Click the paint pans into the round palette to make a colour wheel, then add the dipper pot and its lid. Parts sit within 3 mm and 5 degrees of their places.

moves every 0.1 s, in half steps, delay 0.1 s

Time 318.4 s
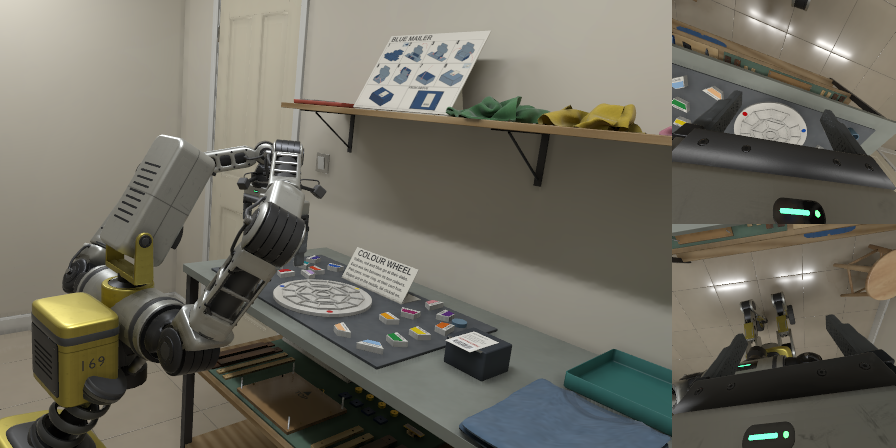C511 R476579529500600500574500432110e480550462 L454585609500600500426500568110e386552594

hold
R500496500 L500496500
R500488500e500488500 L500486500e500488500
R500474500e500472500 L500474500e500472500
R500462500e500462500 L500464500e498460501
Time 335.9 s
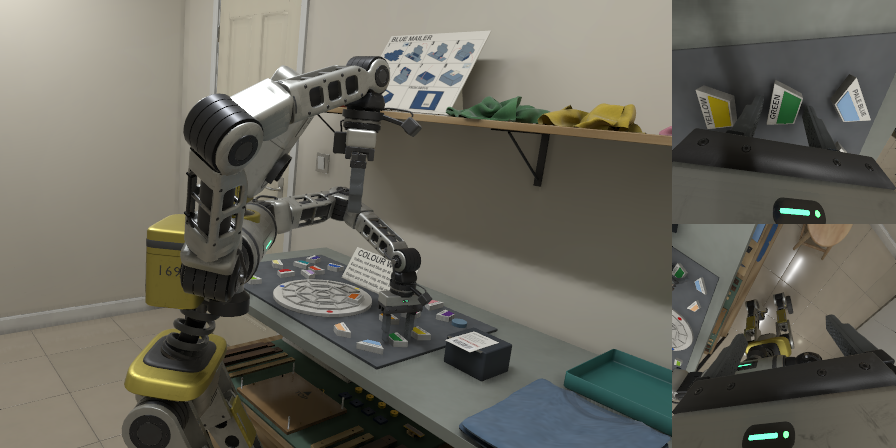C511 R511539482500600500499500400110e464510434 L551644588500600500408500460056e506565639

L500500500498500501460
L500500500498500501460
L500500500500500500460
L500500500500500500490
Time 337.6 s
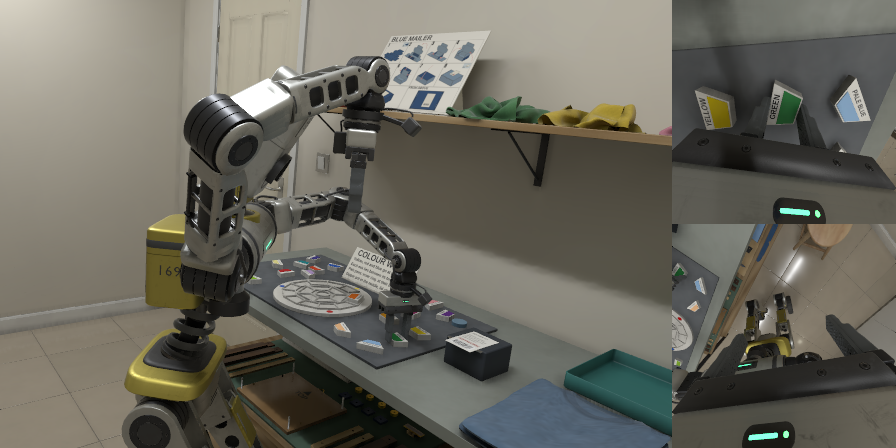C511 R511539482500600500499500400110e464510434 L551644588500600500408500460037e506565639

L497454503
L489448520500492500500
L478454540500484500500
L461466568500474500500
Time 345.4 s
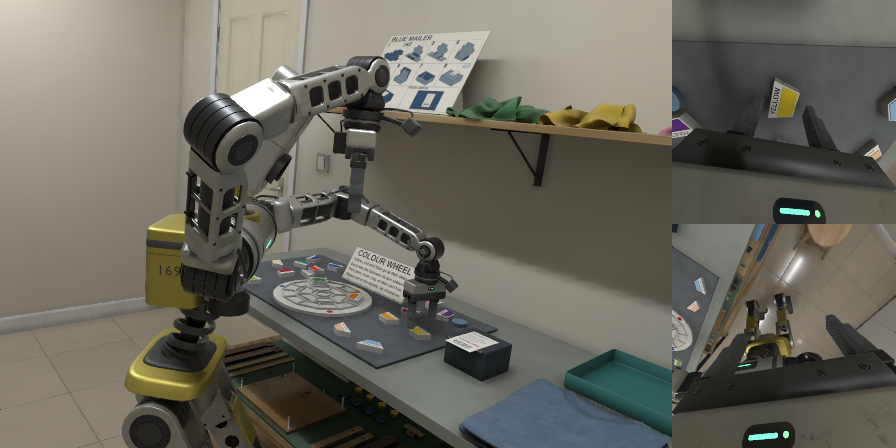C511 R511539482500600500499500400110e464510434 L568639602500600500413500451056e508564636

L499528504
L501520502
hold
hold
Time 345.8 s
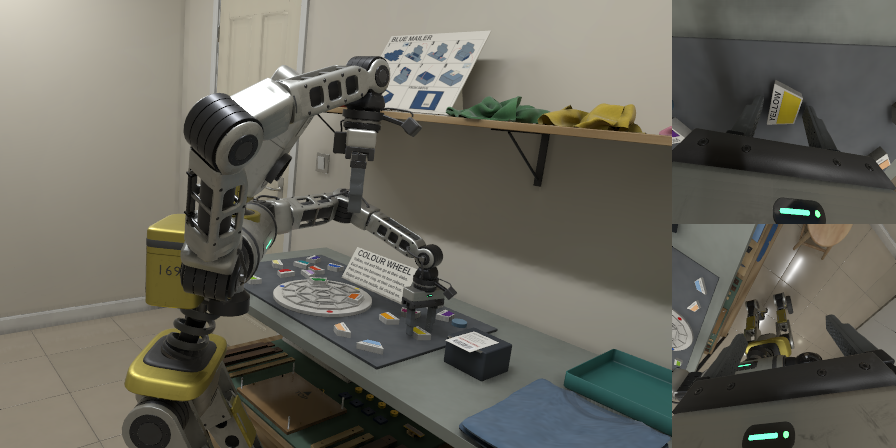C511 R511539482500600500499500400110e464510434 L568644602500600500413500451056e509566636

L500500500500500500460
L500500500500500500460
L500500500500500500462
hold
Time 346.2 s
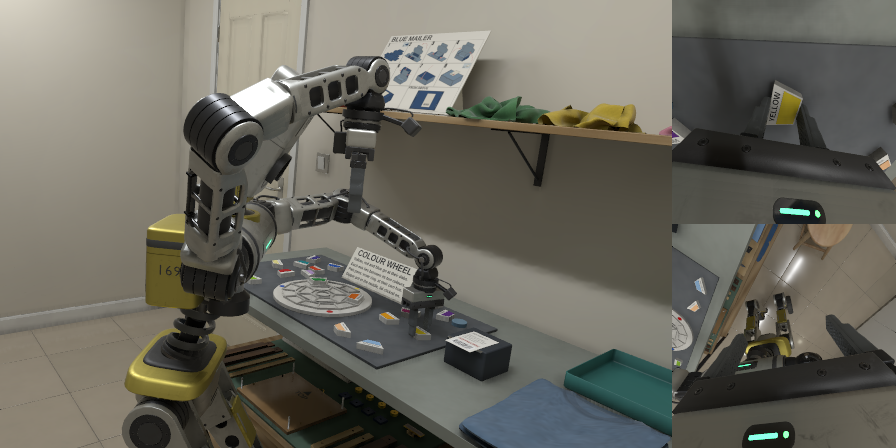C511 R511539482500600500499500400110e464510434 L568644602500600500413500451037e509566636

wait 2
L500476500
L497454503
L487448518
L476454538500496500500
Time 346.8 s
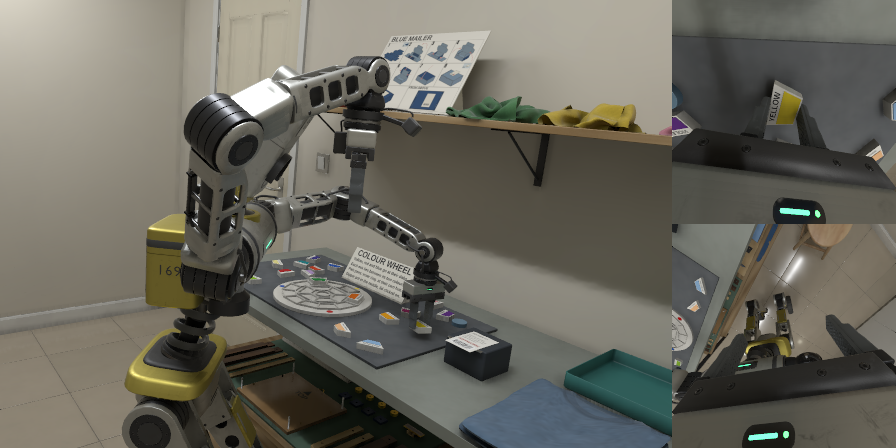C511 R511539482500600500499500400110e464510434 L567636604500600500413500451037e506563638

L459466566498494501500
L442478588498494501500
L434490601501492502500
L434496603502492501500e414508548
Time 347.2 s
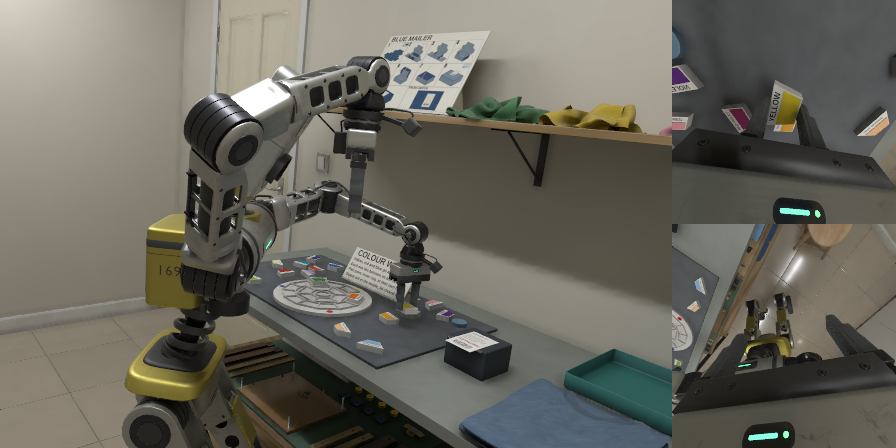C511 R511539482500600500499500400110e464510434 L556631622500600499416500446037e490563650

L434500603500492500500
L432500603500494500500
L432500603501494502500
L434500603501492502500
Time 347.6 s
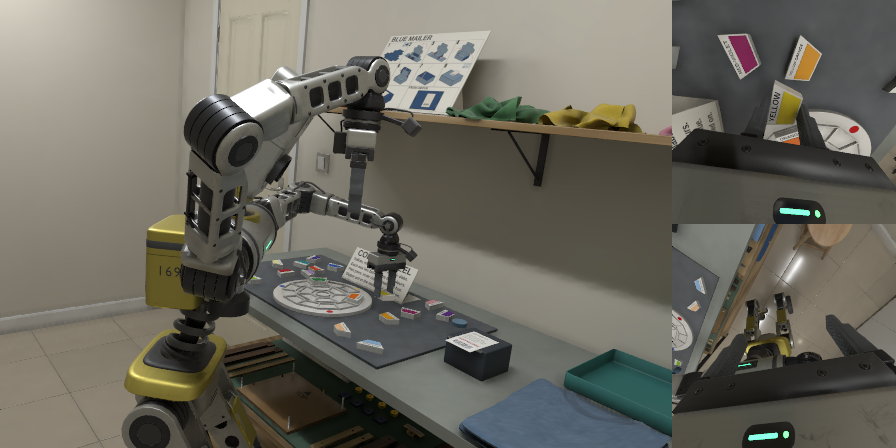C511 R511539482500600500499500400110e464510434 L541631644501600499419500442037e470568658

L434500603501492502500
L432500603502492499500
L435502600502492499500
L441504590501492502500
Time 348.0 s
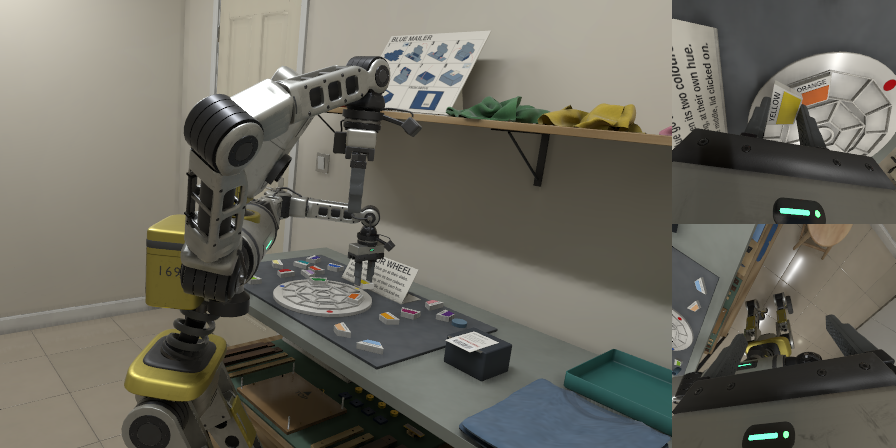C511 R511539482500600500499500400110e464510434 L526631666501600500422500437037e454575660

L456506569
L472508546502498499500
L486514523502498499500
L495520506
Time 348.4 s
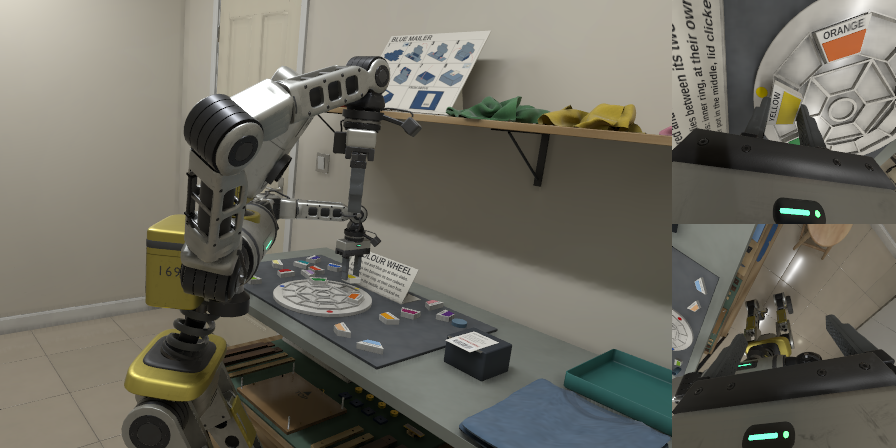C511 R511539482500600500499500400110e464510434 L519633677500600500424500435037e449577660

L500514500
hold
L502500499
hold
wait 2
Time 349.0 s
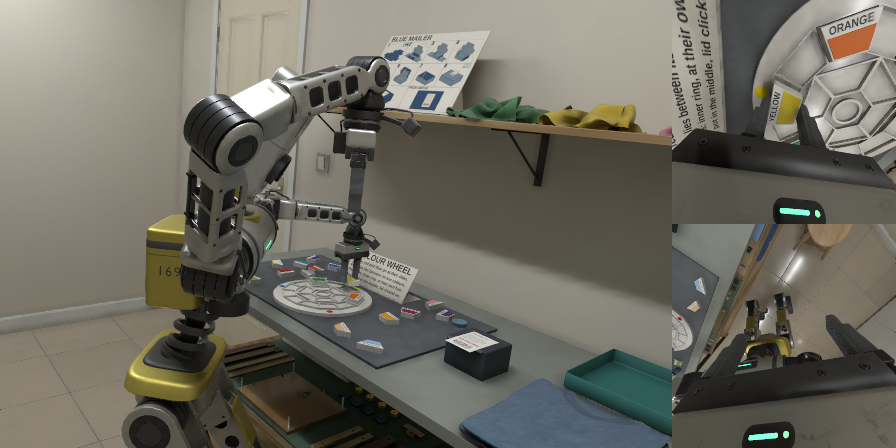C511 R511539482500600500499500400110e464510434 L519635677500600500424500435037e449577660

L500510500
L500520500
L500522500
L500518500
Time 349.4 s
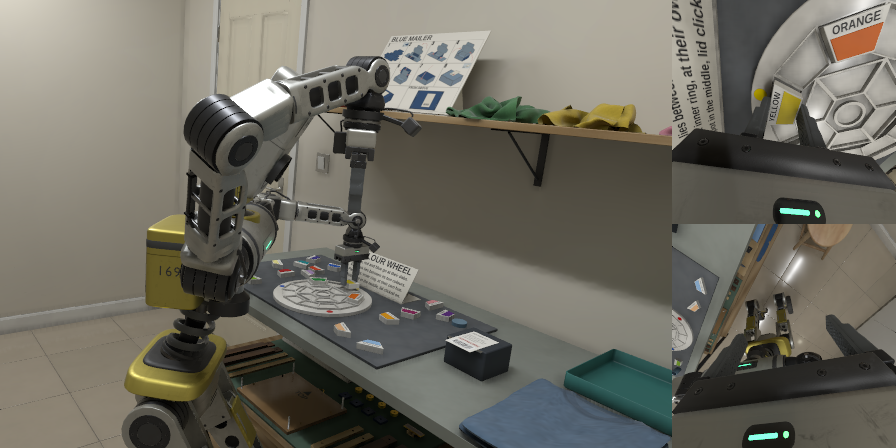C511 R511539482500600500499500400110e464510434 L519638677500600500424500435037e450577660

L500518500
L500522500
L500524500
L500534500498500501500
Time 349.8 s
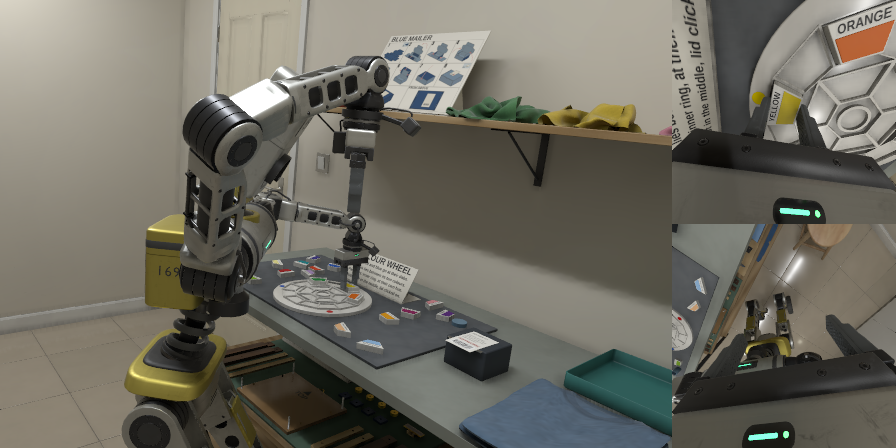C511 R511539481500600500499500400110e464510434 L519640677501600501424501435037e450576660

hold
L500530500
L500514500
L500498500
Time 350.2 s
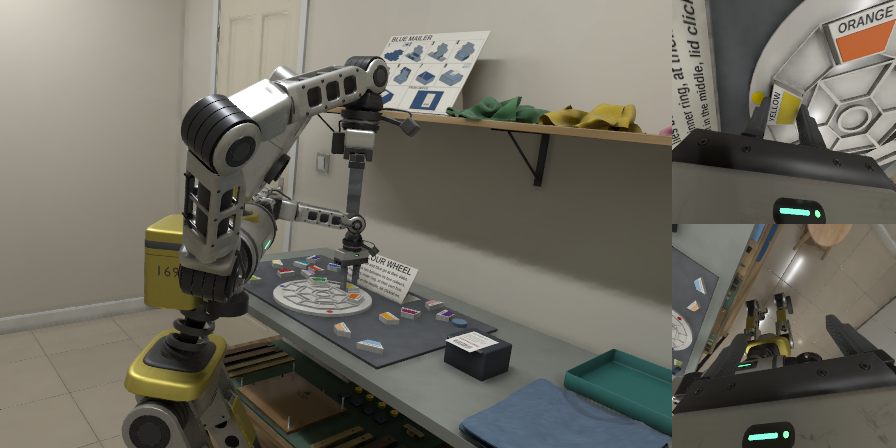C511 R511539481500600500499500400110e464510434 L519641677500600500424500435037e450576660

L500496500
hold
hold
hold
L502494499500500500510
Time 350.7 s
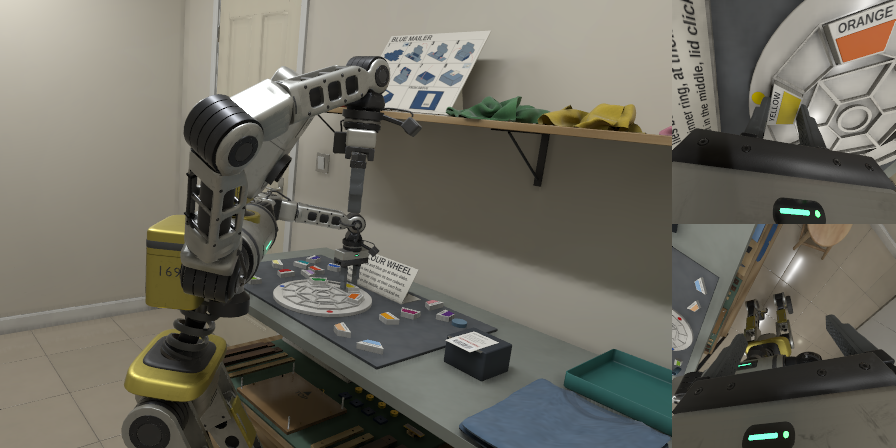C511 R511539482500600500499500400110e464510434 L519641677500600500424500435037e450576660

L502494499500500500509
L499496498
hold
L498502501
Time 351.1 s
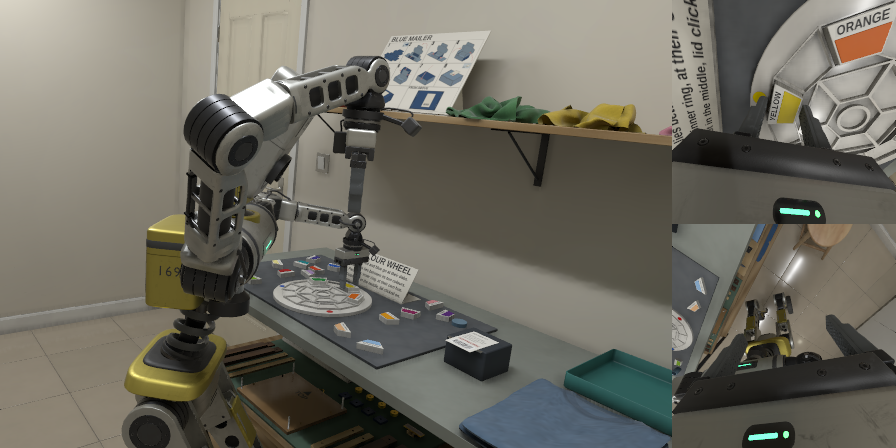C511 R511539482500600500499500400110e464510434 L519640677501600500424501435046e450576660

hold
hold
hold
L500480500
L503460497500500500510
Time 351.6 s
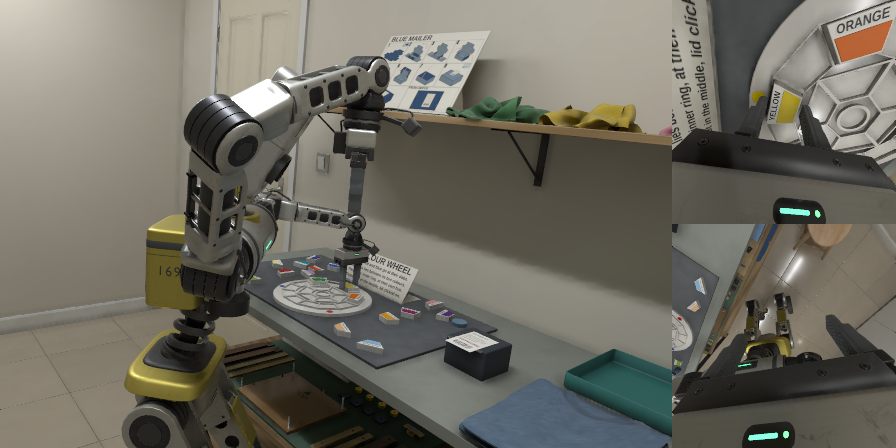C511 R511539482500600500499500400110e464510434 L519640677500600500424500435046e450576660

L511464480500502500500
L522478460498506501500
L537488435498508501500
L549494413500510500500
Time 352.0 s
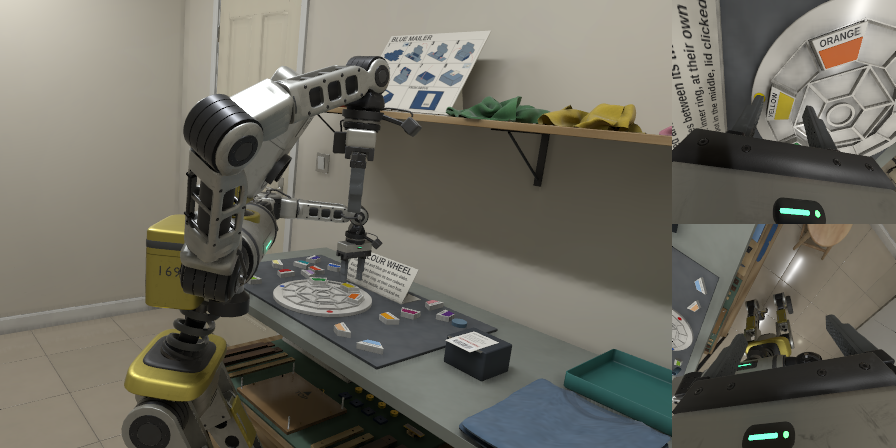C511 R511539482500600500499500400110e464510434 L523633671500600499422500437056e452575660

L556498400500512500500
L557500396500512500500
Re500498500 L557500396500512500500e571468492
L558502398500512500500e578466488
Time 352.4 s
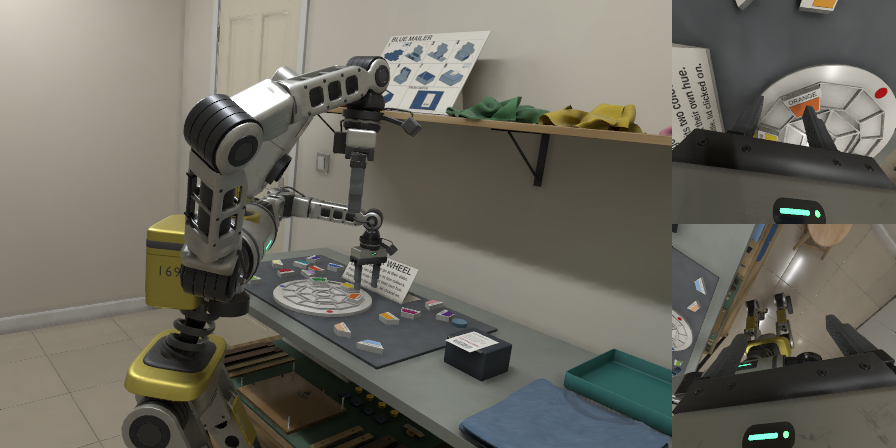C511 R511539482500600500499500400110e464510434 L535632649500600500417500444056e466570659

L557506404500512500500e578470481
L548522407498510501500e578478475
L538528431498508499500
L526528455499506498500
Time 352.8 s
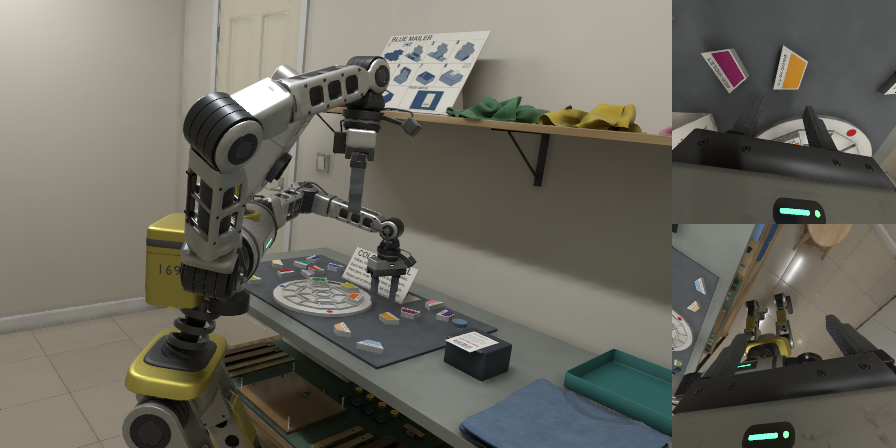C511 R511539482500600500499500400110e464510434 L546635629500600500413500451056e482565654

L512518478
L504506493
hold
hold
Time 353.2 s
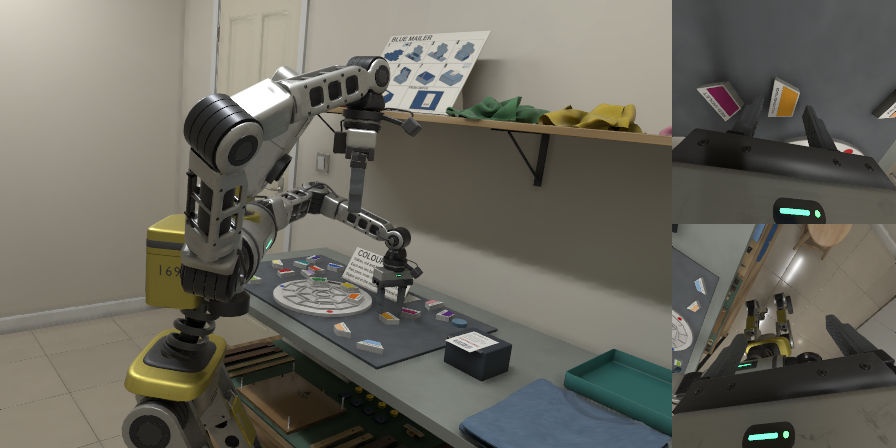C511 R511539482500600500499500400110e464510434 L549638625500600500412500453056e485565653

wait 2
L499514502
L499528504
L499528502501500502500
L500520500
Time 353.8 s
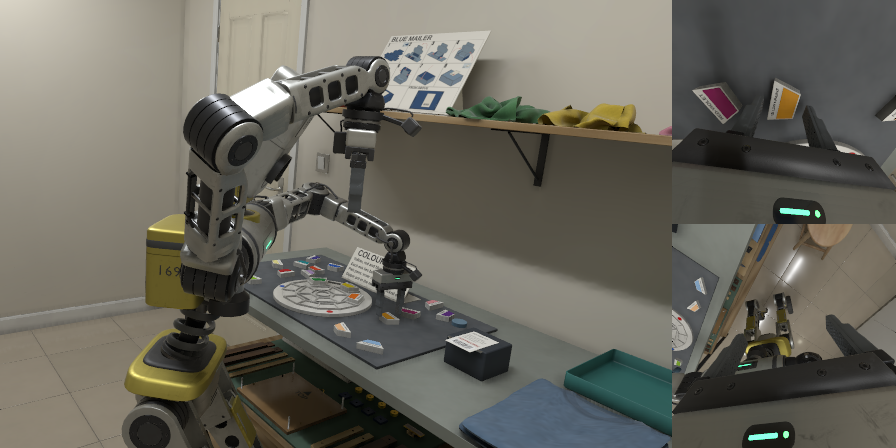C511 R511539482500600500499500400110e464510434 L549642625500600500412500452056e486566653

L500510500
hold
hold
L500500500500500500460
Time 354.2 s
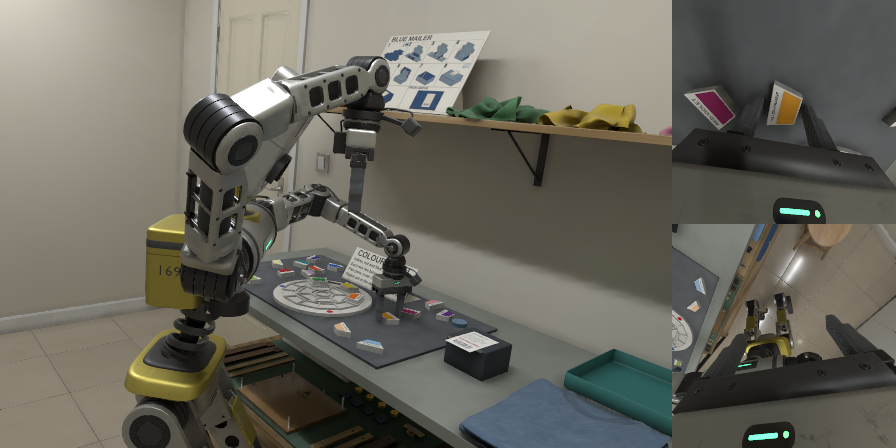C511 R511539482500600500499500400110e464510434 L549644625500600500412500453056e486566653

L500500500500500500460
L500500500500500500460
L500500500500500500490
L500500500500500500490
L500500500500500500490
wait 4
L500476500
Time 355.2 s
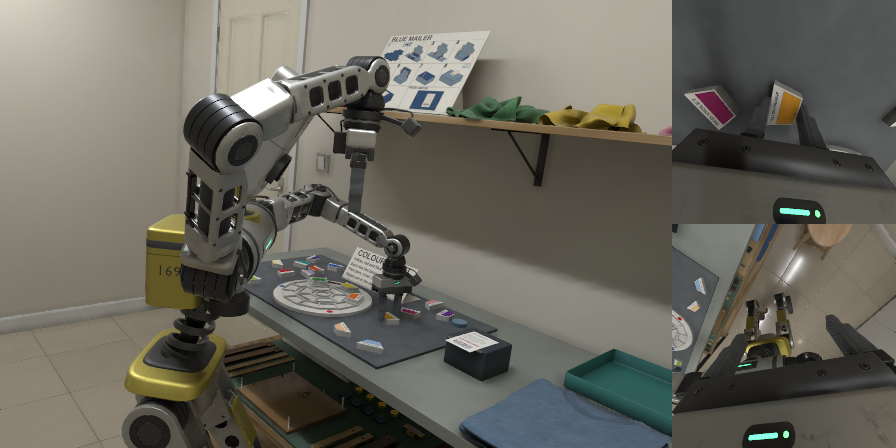C511 R511539482500600500499500400110e464510434 L549644625500600500412500452037e486566653

L499454502
L490448517500504500500
L478454538500508500500
L463466565500514500500
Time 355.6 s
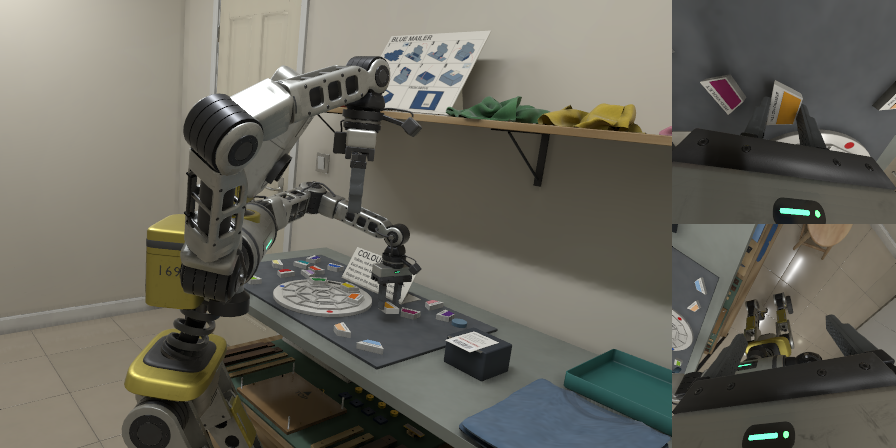C511 R511539482500600500499500400110e464510434 L546634629500600500411500455037e480565655

L450476585500520500500
L443488596500522500500
L443498598501522502500
L445502597501520502500
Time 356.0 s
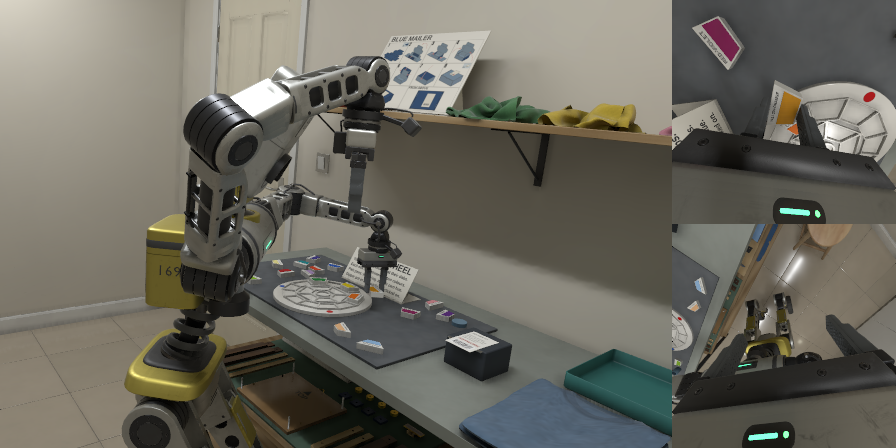C511 R511539482500600500499500400110e464510434 L535631649500600500405500470037e463571659

L449504588501520502500
L461506568500516500500
L476508545502510499500
L488514522
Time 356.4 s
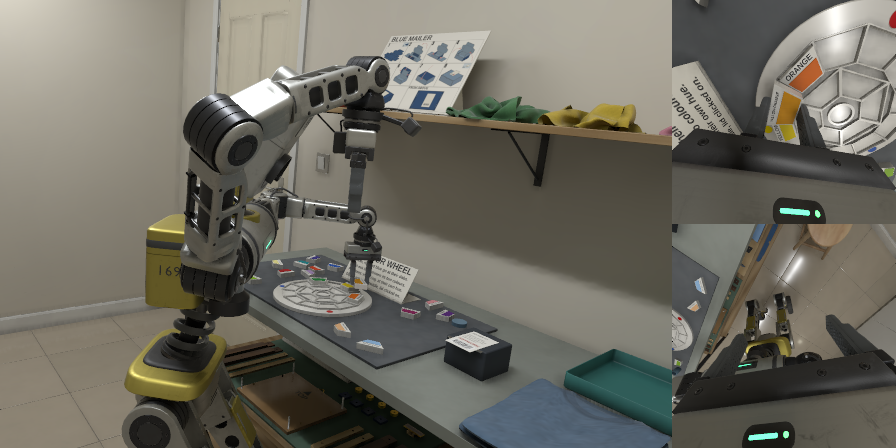C511 R511539482500600500499500400110e464510434 L526632664500600500402500481037e454575660

L495520506501502502500
L500516500
hold
hold
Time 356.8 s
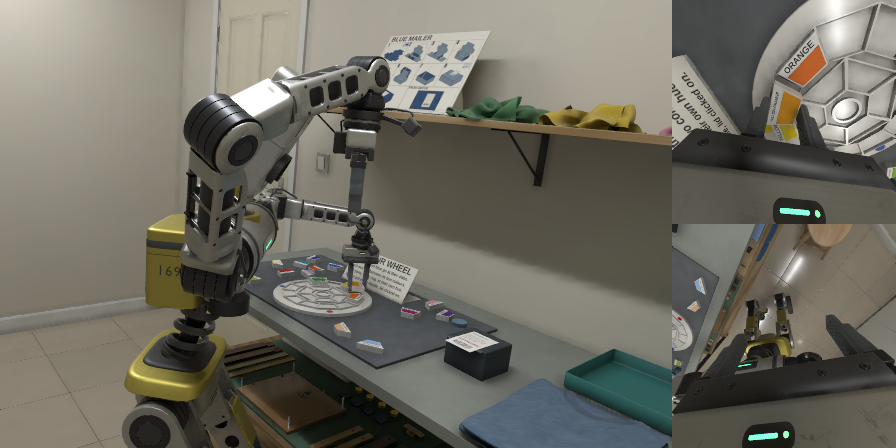C511 R511539482500600500499500400110e464510434 L525635665499600500402499482037e454575660

hold
L500510500
L500520500
L500522500
L500518500
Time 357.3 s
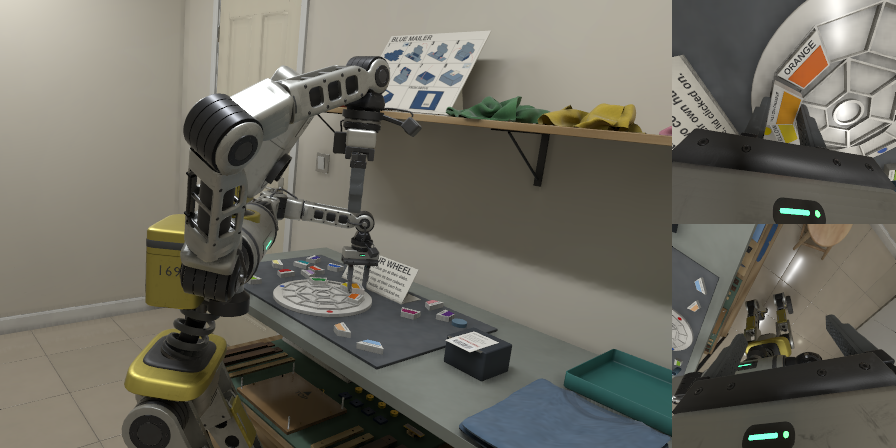C511 R511539482500600500499500400110e464510434 L525638665499600500402499482037e455574660

L500518500
L500522500
L500524500
L498532501500500500500
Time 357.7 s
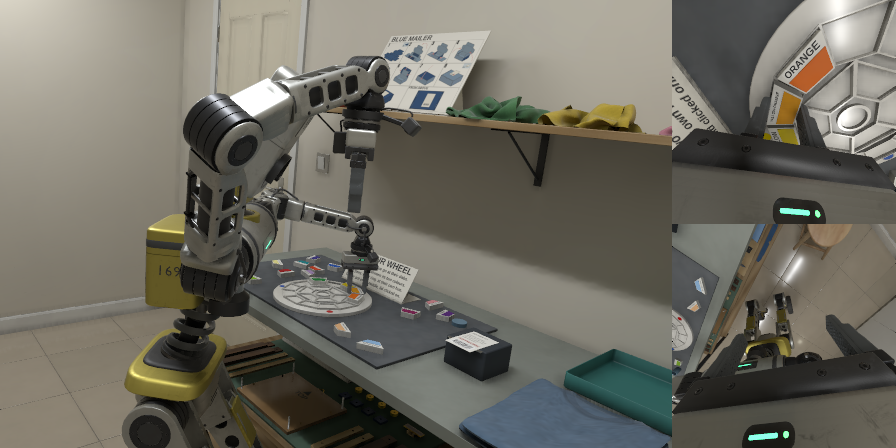C511 R511539481500600500499500400110e464510434 L525640665500600500402500482037e455574660

L498534501
L498530501
L498514501
L498498501
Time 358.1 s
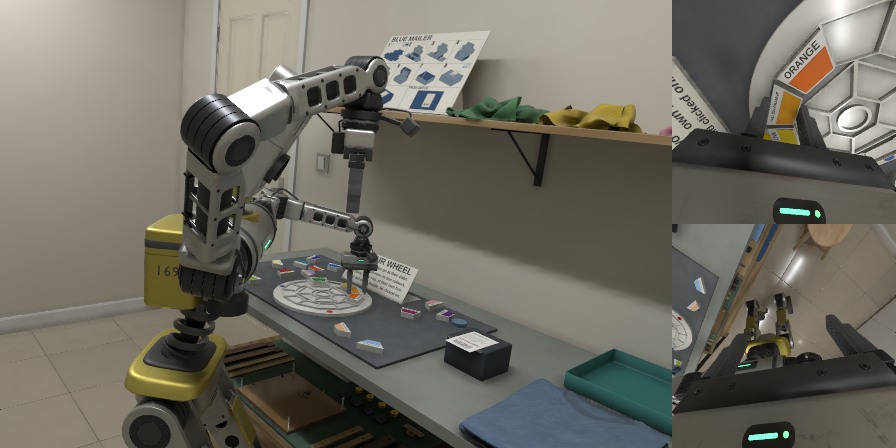C511 R511539481500600500499500400110e464510434 L525641665500600500402500482037e455574660

L500494500
hold
hold
hold
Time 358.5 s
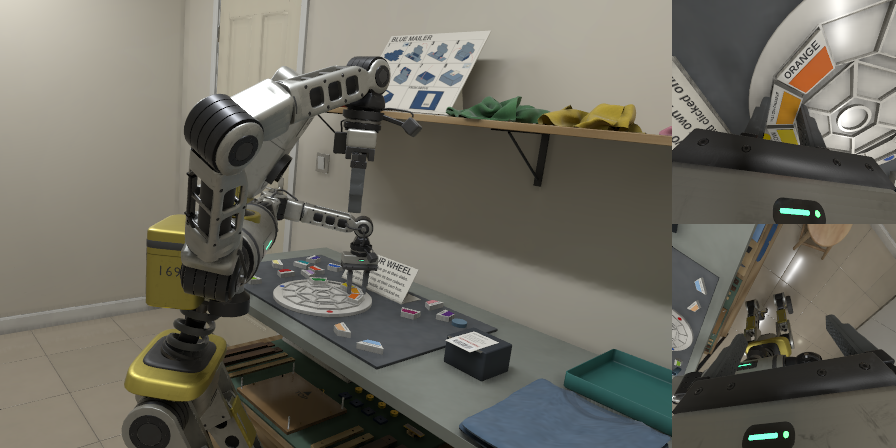C511 R511539482500600500499500400110e464510434 L525641665500600500402500482037e454575660

L500494500500500500510
L500494500500500500509
hold
hold
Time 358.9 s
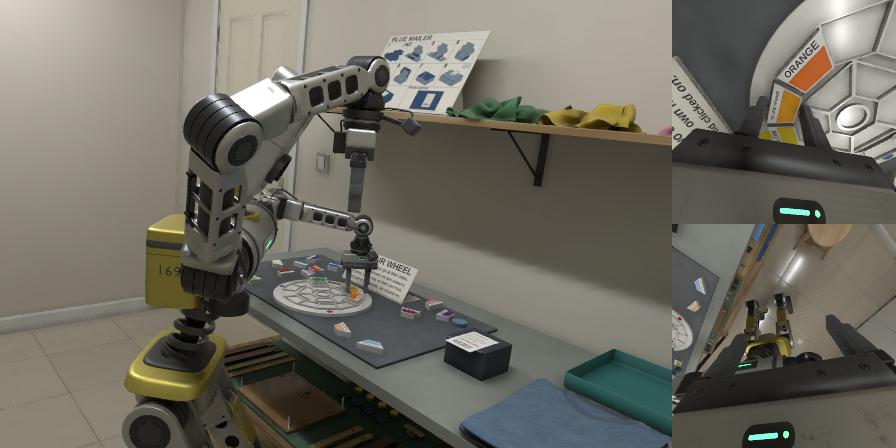C511 R511539482500600500499500400110e464510434 L525640665500600500402500482046e454574660

hold
hold
L500480500
L497460503500496500510
L481464514500482500500
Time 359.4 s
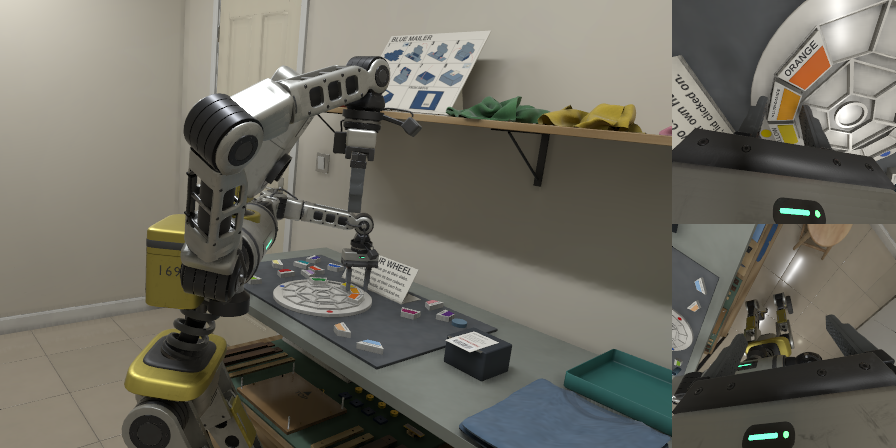C511 R511539482500600500499500400110e464510434 L525635665500600500402500480056e453575660

L462480528500464500500
L435490548500438500500e444526493
L413494565500418500500e430532489
L402498572500406500500e427530484
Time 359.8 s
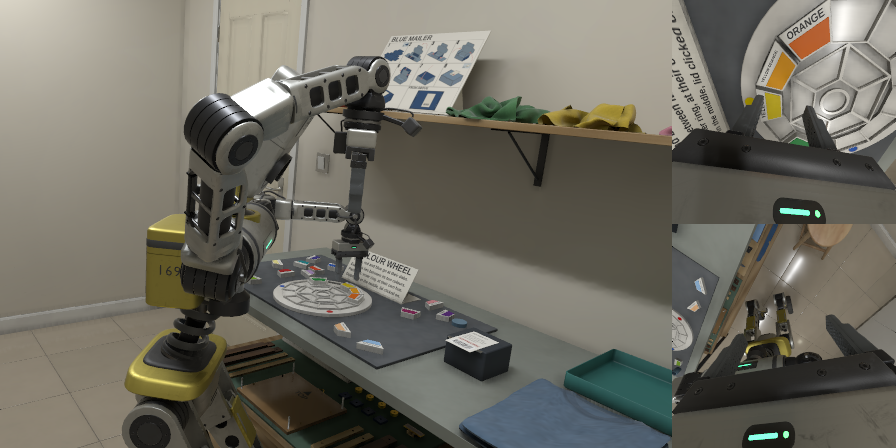C511 R511539482500600500499500400110e464510434 L512632675500600500419500441056e442579659

L399500575501402502500e436530481
L399500575500402500500e442526479
L398500578500402500500e451518481
L398500578501402502500e459516481
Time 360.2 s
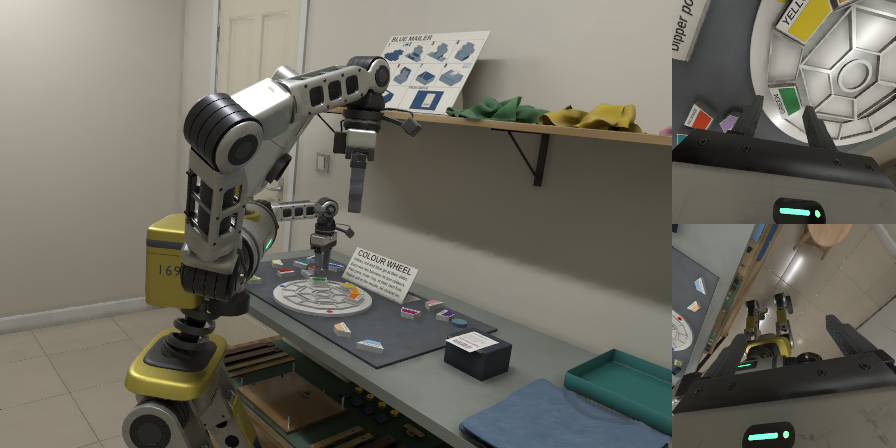C511 R511539482500600500499500400110e464510434 L490632692500600500481500402056e429585654

L401502575501404502500e471512486
L404510572502408499500e478510490
L411520568502414501500e485506492
L434528553501434502500e497504497
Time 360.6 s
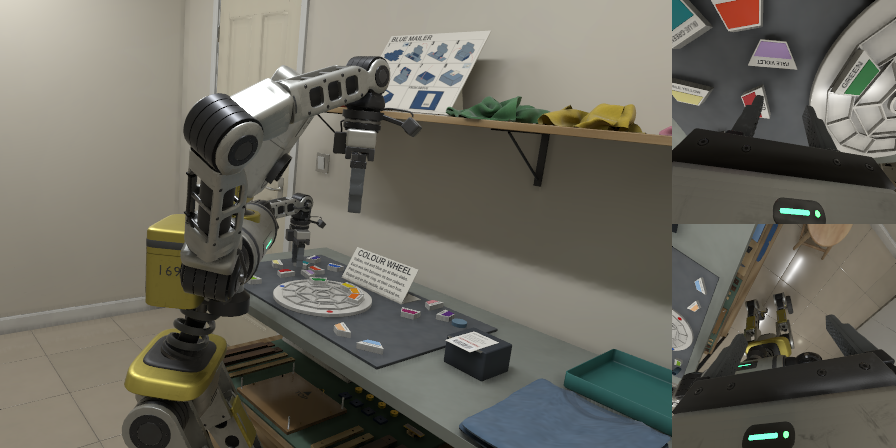C511 R511539482500600500499500400110e464510434 L469634707500600499548499412056e424587652

L456530536501456502500e501506498
L480518516502480499500
L493506504502494499500
hold
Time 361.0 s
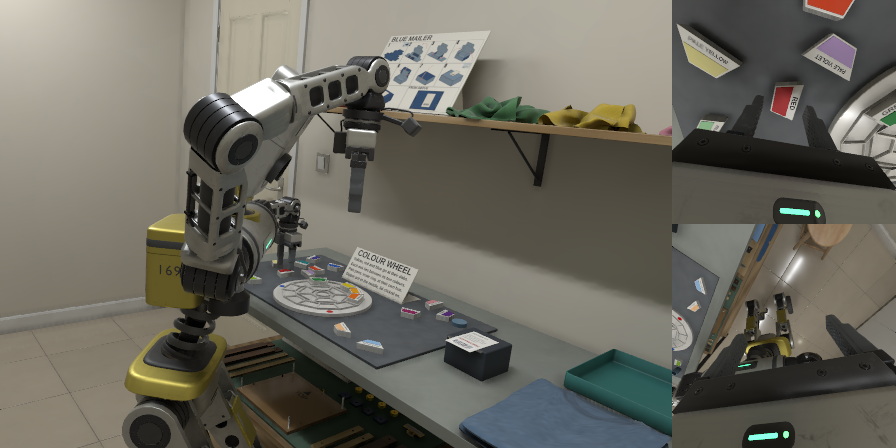C511 R511539482500600500499500400110e464510434 L463638712500600500566499424056e424588651

hold
hold
hold
L502514499
L504528499
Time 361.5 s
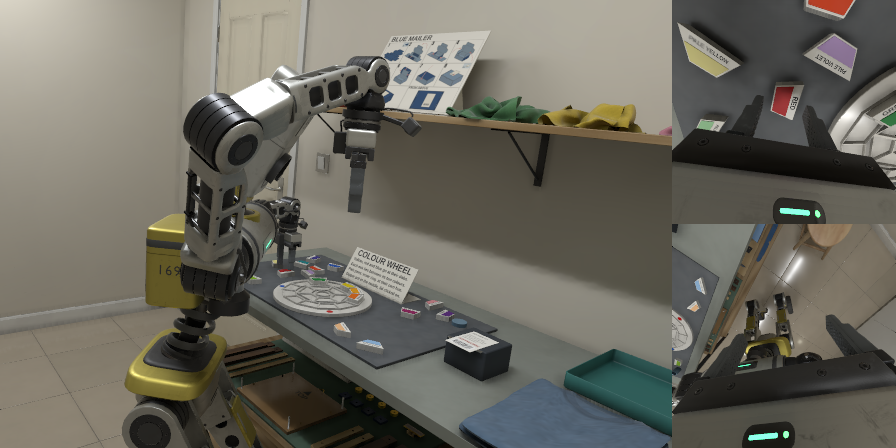C511 R511539482500600500499500400110e464510434 L463639712500600500565500424056e424588651

L504528499
L502518499
L500510500
hold
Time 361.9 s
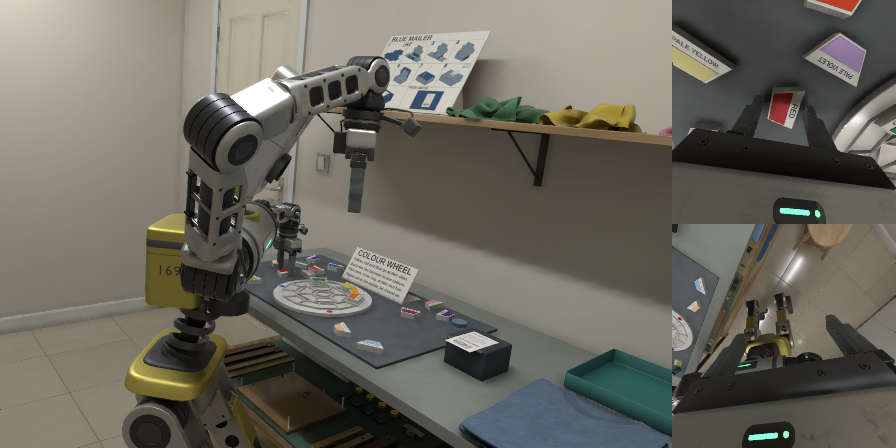C511 R511539482500600500499500400110e464510434 L463644712500600500565500424056e424589651

hold
L500498500500500500460
L500498500500500500460
L500500500500500500460
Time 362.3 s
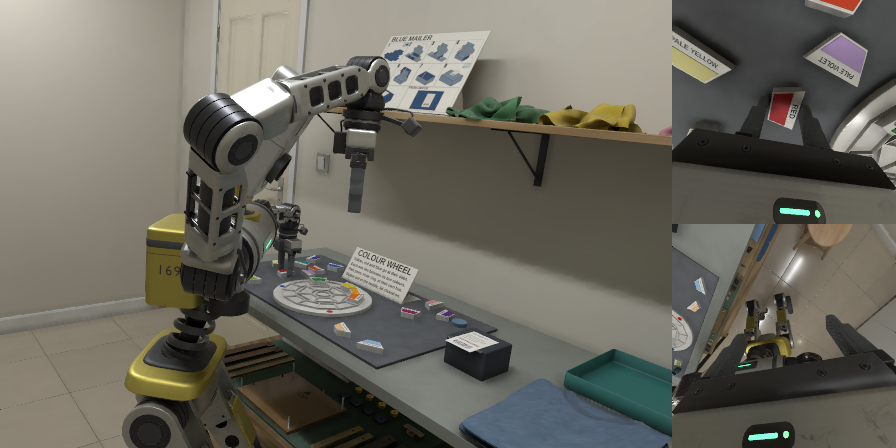C511 R511539482500600500499500400110e464510434 L463644711500600500565500424037e424589651

L500500500500500500490
L500500500500500500490
L500500500500500500490
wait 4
L500478500
L503454497
L511448480500504500500e494494500
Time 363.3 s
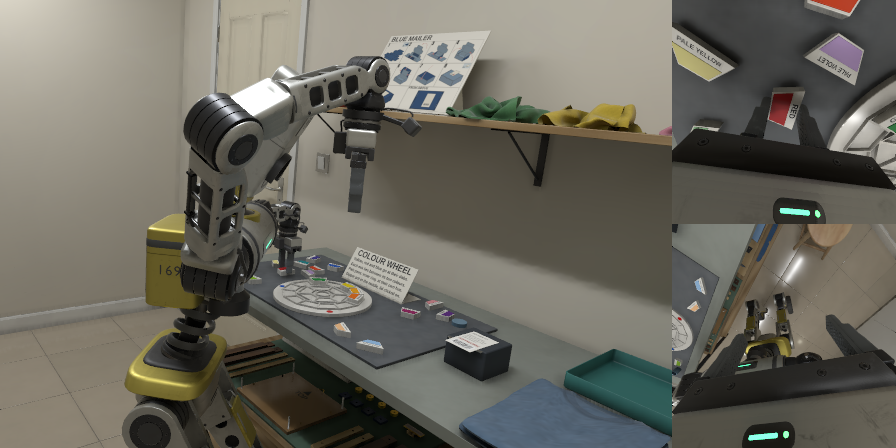C511 R511539482500600500499500400110e464510434 L463639711500600500565500424037e423588651

L521454458500508500500e486502494
L537466433500512500500e474492489
L546478409498518501500e469482488
L553490395498520501500e472476489
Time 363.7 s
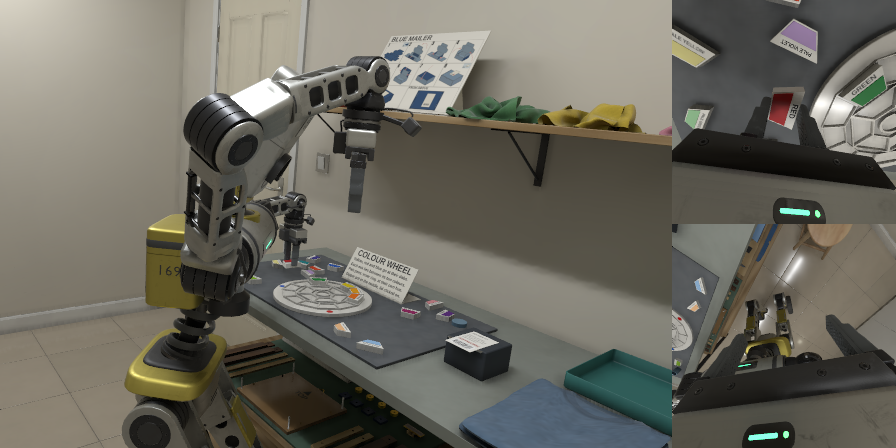C511 R511539482500600500499500400110e464510434 L471631698500600500558500418037e418586649

L556498392498520501500
L556500392498520501500
L556502392498522499500e500502500
L557502389498522499500e512504507
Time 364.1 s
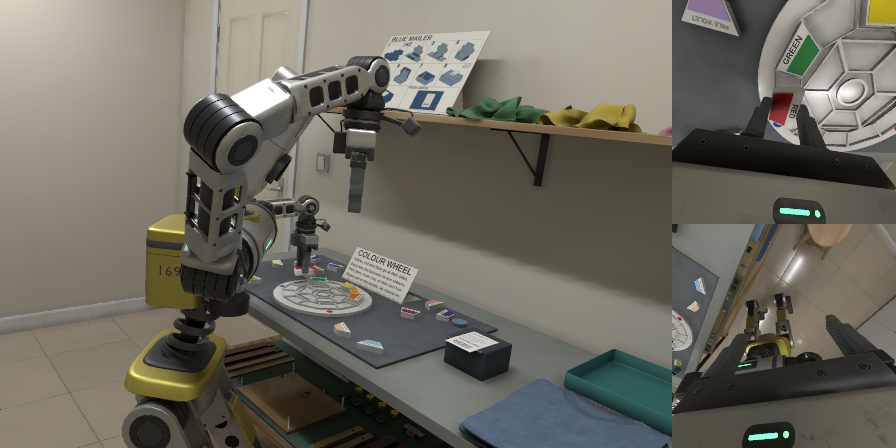C511 R511539482500600500499500400110e464510434 L483631674500600500544501410037e416584648

L557500389498520499500e525502514
L558500391498520501500e535496521
L557502394500522500500e549490525
L555504396500520500500e554488528
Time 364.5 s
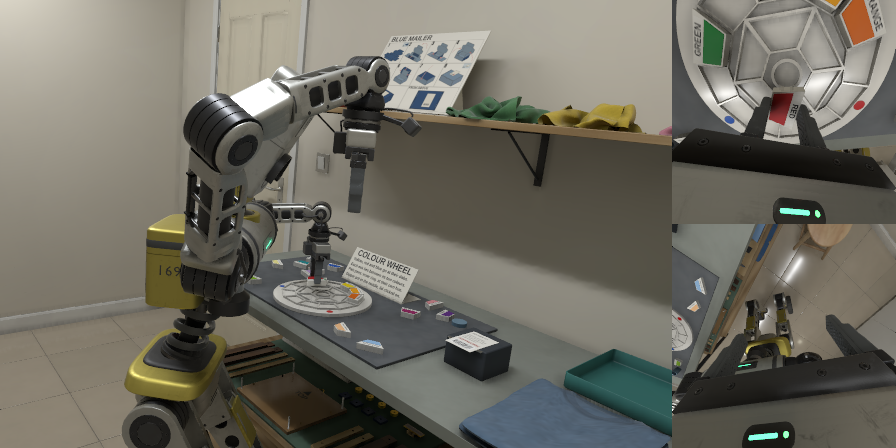C511 R511539482500600500499500400110e464510434 L495631651499600501529501404037e424583652

L549504404498518499500e562486526
L539504426498514499500e552488520
L525508451498510499500
L514516477
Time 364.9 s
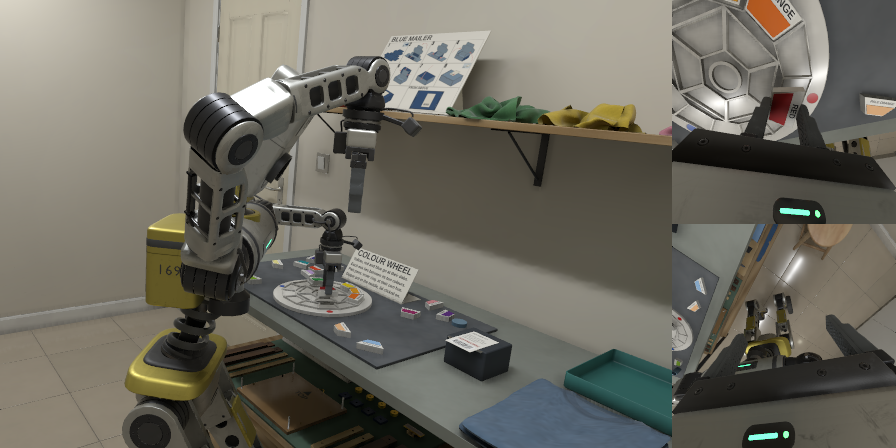C511 R511539482500600500499500400110e464509434 L503632634500600500519500402037e435580657

L505520494500502500500
L500514500
hold
hold
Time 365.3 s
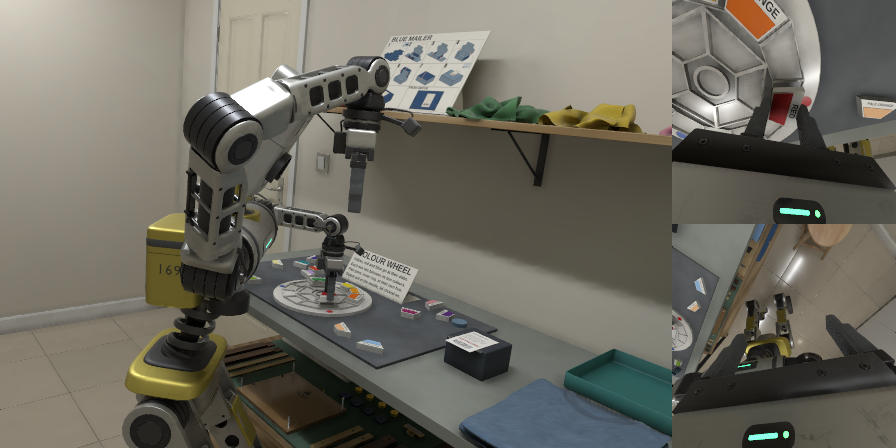C511 R511539482500600500499500400110e464510434 L504635633500600500518500402037e436579657

hold
L500510500
L500520500
L500522500
L500518500
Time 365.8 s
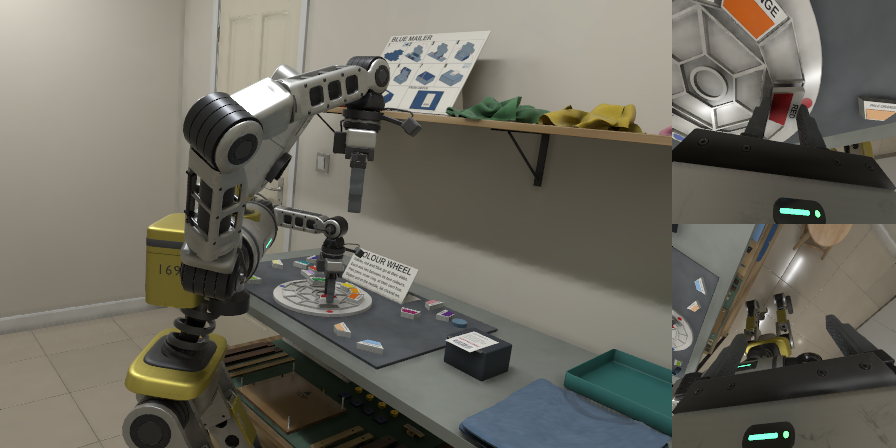C511 R511539482500600500499500400110e464510434 L504638633500600500518500402037e436579657

L500520500
L500522500
L498526501
L498534501
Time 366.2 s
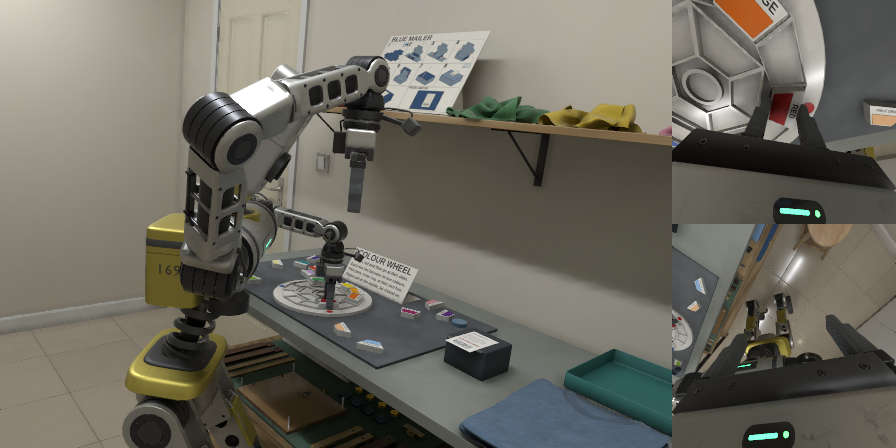C511 R511539481500600500499500400110e464509434 L504640633500600500518500402037e436578658

L498534501
L498530501
L498516501
L498500501e498508499
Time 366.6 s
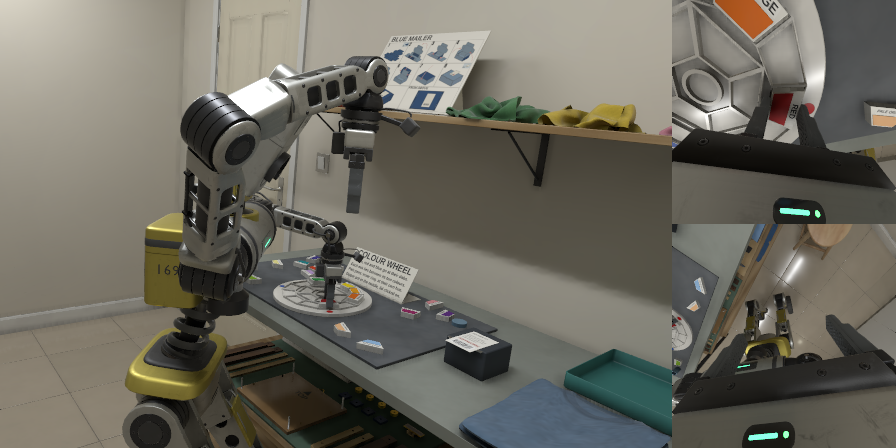C511 R511539481500600500499500400110e464510434 L504640634501600501518500402037e436578657

L498496499
hold
hold
hold
